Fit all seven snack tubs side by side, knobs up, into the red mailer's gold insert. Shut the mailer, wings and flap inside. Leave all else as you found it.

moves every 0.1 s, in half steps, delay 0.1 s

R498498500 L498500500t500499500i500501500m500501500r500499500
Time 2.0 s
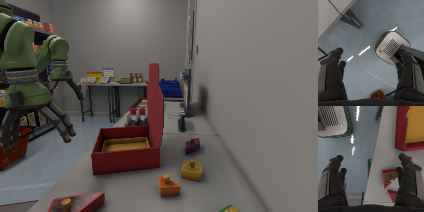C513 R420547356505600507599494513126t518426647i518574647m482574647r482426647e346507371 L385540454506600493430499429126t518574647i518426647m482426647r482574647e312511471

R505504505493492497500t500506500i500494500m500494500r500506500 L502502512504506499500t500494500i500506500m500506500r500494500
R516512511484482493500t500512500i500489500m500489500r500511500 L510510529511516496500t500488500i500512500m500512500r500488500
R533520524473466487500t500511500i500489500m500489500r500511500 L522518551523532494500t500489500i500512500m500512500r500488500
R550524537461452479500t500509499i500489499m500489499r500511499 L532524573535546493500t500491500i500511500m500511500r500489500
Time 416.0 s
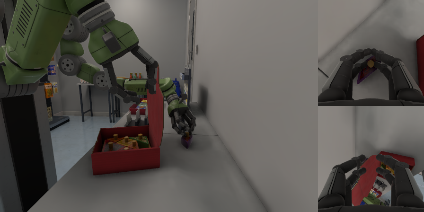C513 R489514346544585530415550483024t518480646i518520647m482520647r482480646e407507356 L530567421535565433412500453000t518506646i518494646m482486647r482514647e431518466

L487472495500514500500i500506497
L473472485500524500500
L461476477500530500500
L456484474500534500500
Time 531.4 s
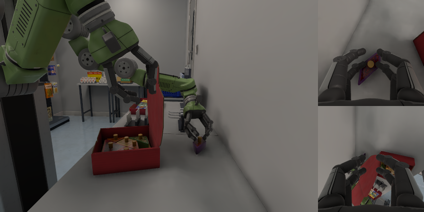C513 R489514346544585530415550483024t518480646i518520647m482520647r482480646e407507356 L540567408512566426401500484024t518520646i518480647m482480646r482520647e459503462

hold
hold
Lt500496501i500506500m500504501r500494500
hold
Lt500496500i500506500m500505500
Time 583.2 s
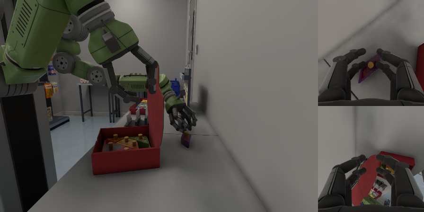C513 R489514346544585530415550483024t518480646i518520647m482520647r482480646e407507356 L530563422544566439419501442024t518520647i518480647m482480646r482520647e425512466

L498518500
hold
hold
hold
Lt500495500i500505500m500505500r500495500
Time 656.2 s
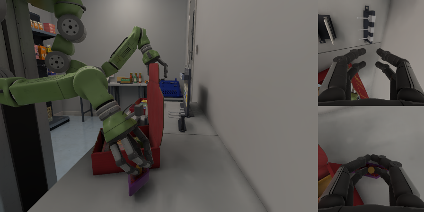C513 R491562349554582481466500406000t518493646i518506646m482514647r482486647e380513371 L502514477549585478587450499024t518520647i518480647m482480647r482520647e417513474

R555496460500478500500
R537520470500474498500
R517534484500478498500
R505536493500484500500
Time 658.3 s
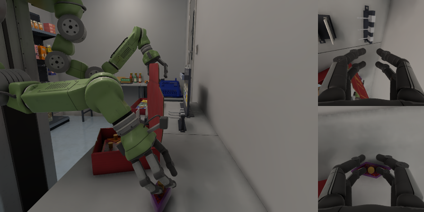C513 R504567341556582491484500401024t518480647i518520647m482520647r482480647e394515367 L502515477549585478587450499024t518520647i518480647m482480647r482520647e416513474

R498454502500504498500
R495438505499510496500
R492450512496512493500
R489480516495512487500
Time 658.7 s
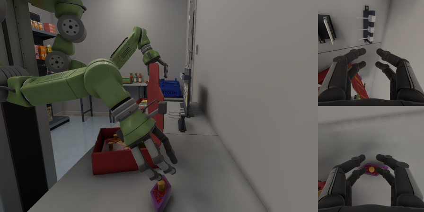C513 R503557341558581488479500402024t518480647i518520647m482520647r482480647e393512367 L502515477549585478587450499024t518520647i518480647m482480647r482520647e416513474

R490508512496510478500
R493520497495508475500
R498520488493506475500
R499514486494504481500
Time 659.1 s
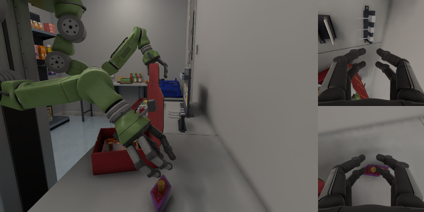C513 R502558342568571481473500404024t518480647i518520647m482520647r482480647e385515369 L502514477549585478587450499024t518520647i518480647m482480647r482520647e416513474

R500506492498502488500
R499502496
R498500498
hold
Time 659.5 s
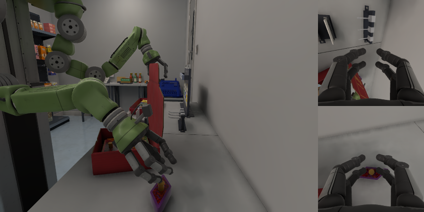C513 R503559341572566478471500404024t518480647i518520647m482520647r482480647e382518370 L502515477549585478587450499024t518520647i518480647m482480647r482520647e416513474

hold
R498514498e500492500
R496528499
R496534499
R498530498
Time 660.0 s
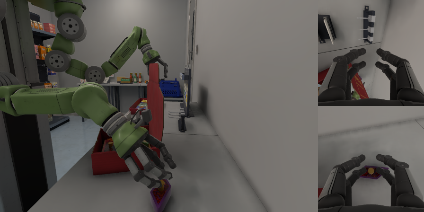C513 R502563341572566478471500404024t518480647i518520647m482520647r482480647e382517370 L502514477549585478587450499024t518520647i518480647m482480647r482520647e416512474

R500516498
R498504500
hold
hold
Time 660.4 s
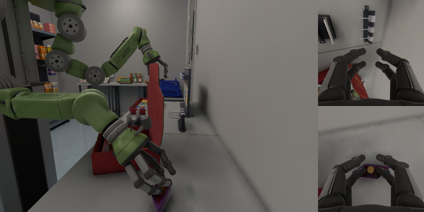C513 R502566341572566478471500404024t518480647i518520647m482520647r482480647e382518370 L502515477549585478587450499024t518520647i518480647m482480647r482520647e416512474

Rt500503500i500497500m500497500r500503500
Rt500506500i500494500m500495500r500505500
Rm500495500r500505500
Rt500506500i500494500m500495500r500505500
Rt500506500i500494500m500495500r500505500
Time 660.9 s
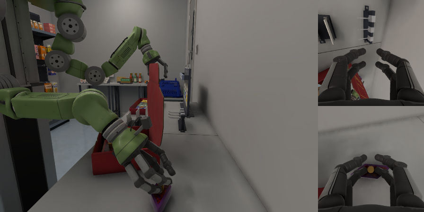C513 R502566341572566478471500404015t518485647i518516647m482516647r482483647e382518370 L502515477549585478587450499024t518520647i518480647m482480647r482520647e416512474

Rt500505500i500494500m500494500r500505500
Rt500506500i500494500m500499500r500500499
Rt500506500i500494500m500500499r500500499
R498496500t500501499i500498499m500495498r500504498
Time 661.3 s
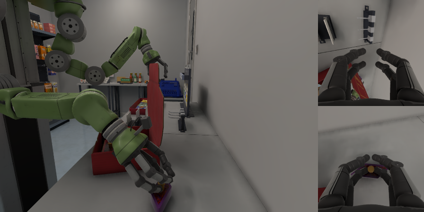C513 R502566341572566478471500404002t518491647i518509647m482514648r482485647e382518370 L502515477549585478587450499024t518520647i518480647m482480647r482520647e416512474

R497480505t500503498i500494497m500490497r500510498
R493460514t500504497i500492496m500488496r500512497
R475438529503494504500r500511496
R460424545505488507500t500501499i500497498m500493497r500507497
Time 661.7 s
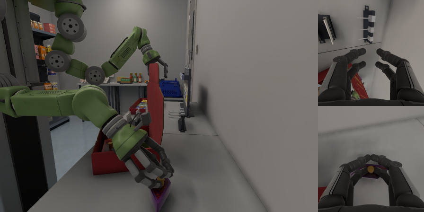C513 R502563342572566478471500404000t518493646i518506646m482513647r482486647e381517370 L502515477549585478587450499024t518520647i518480647m482480647r482520647e416512474

R454420554503478504500
R456428556500470500500
R471444557497464496500
R487460556495462493500
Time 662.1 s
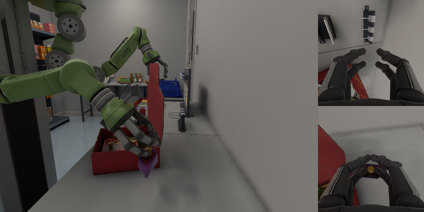C513 R493548352573568489485501401000t518493646i518506645m482513647r482486647e372511372 L502514477549585478587450499024t518520647i518480647m482480647r482520647e416512474

R491476559493462495500
R488484564494462501500
R484486573500464508500
R479488580507468515500
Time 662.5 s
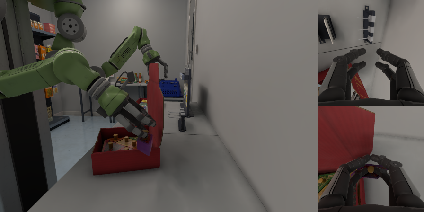C513 R491542364575566504508497400000t518493646i518506645m482513647r482486647e368510372 L502515477549585478587450499024t518520647i518480647m482480647r482520647e416512474

R480498592509474516500
R487514596511480514500
R495536587506488499500
R499552566501494484500
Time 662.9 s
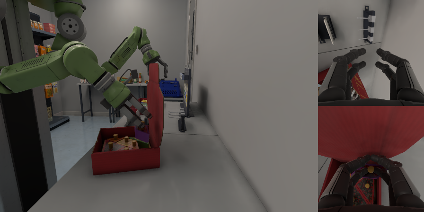C513 R487542384565572523530503405000t518493646i518506645m482513647r482486647e370508371 L502515477549585478587450499024t518520647i518480647m482480647r482520647e416512474

R498554539500498482500
R497544517500500488500
R497526505
hold
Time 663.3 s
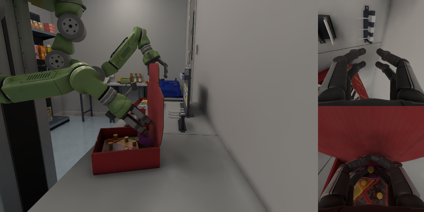C513 R488552394571566525533500405000t518493646i518506645m482513647r482486647e366513370 L502514477549585478587450499024t518520647i518480647m482480647r482520647e416512474

R498500500
hold
hold
hold
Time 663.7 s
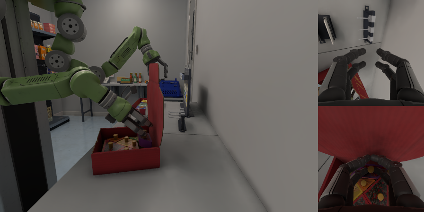C513 R488554394571566525533500405000t518493646i518506645m482513647r482486647e366513370 L502515477549585478587450499024t518520647i518480647m482480647r482520647e416512474

hold
R500514498502500498500
R500532498503500495500
R497542496
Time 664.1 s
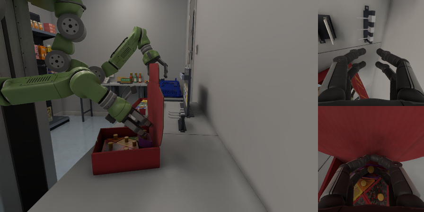C513 R488555394572565525533500405000t518493646i518506645m482513647r482486647e366514370 L502515477549585478587450499024t518520647i518480647m482480647r482520647e416512474

R498540498
R498532500
R496524501
R498512498
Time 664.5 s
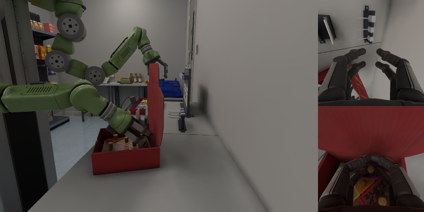C513 R488563394573564526533501405000t518493646i518506645m482513647r482486647e366516370 L502515477549585478587450499024t518520647i518480647m482480647r482520647e416512474

hold
hold
hold
Rt500501500i500499500m500494498r500506498
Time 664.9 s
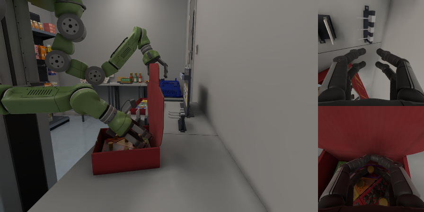C513 R488565394573564526533501405000t518493646i518506645m482513647r482486647e366517370 L502515477549585478587450499024t518520647i518480647m482480647r482520647e416512474

Rt500495501i500505501m500499499r500501499
Rt500489501i500511501m500505500r500496500
Rt500488501i500513501m500507500r500494500
Rm500507500r500494500
Rm500504500r500497500
